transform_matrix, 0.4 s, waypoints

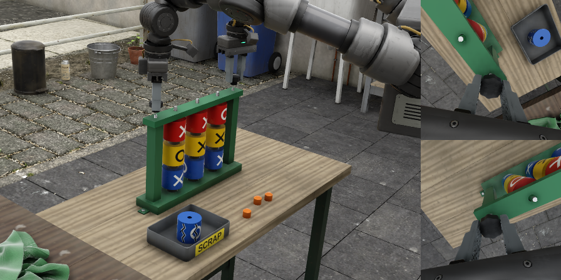R 560 -42 296, 0 0 -100, 50 87 0, 29. L 655 274 294, 0 0 -100, -44 90 0, 29. Base. Camera 56 1536 783, 31 -87 -38, -93 -36 6
right matrix: -0.868 0.497 0.000 0.560 0.497 0.868 -0.001 -0.042 -0.001 -0.001 -1.000 0.296; gripper: 0.029
left matrix: -0.896 -0.445 0.003 0.655 -0.445 0.896 -0.002 0.274 -0.002 -0.003 -1.000 0.294; gripper: 0.029
base: 0.000 0.000 0.000

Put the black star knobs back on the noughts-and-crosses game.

right matrix: -0.866 0.501 0.000 0.560 0.501 0.866 0.001 -0.044 0.001 0.001 -1.000 0.294; gripper: 0.018
left matrix: -0.903 -0.429 -0.003 0.656 -0.429 0.903 -0.002 0.272 0.004 -0.001 -1.000 0.292; gripper: 0.018
